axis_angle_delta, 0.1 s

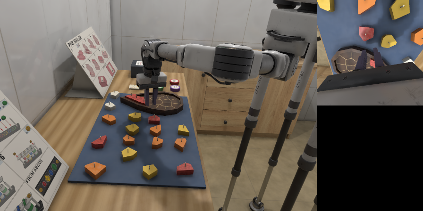R 641 -222 82, 0 -1 -100, 100 -3 0, 21. Base. Camera 967 584 531, -36 -80 -47, -92 39 5

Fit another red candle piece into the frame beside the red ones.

position: -0.1 3.8 -1.1; rotation: 0.03 0.06 1.00 8.0
base: 0.0 0.0 0.0
